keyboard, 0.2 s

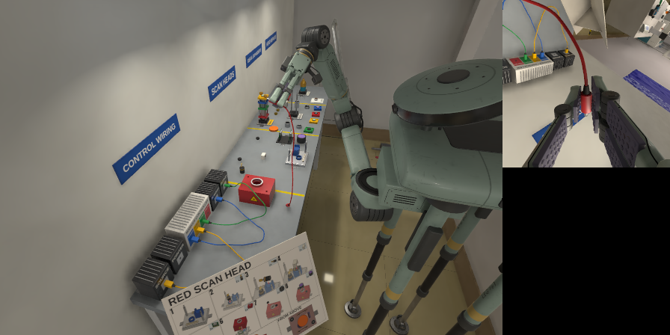R 64 323 754, -53 56 -63, 9 -70 -71, 12. Base. Camera 1672, -3 61 79, 100 5 0

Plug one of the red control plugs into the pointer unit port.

> a15 f15 s15 i1 x12
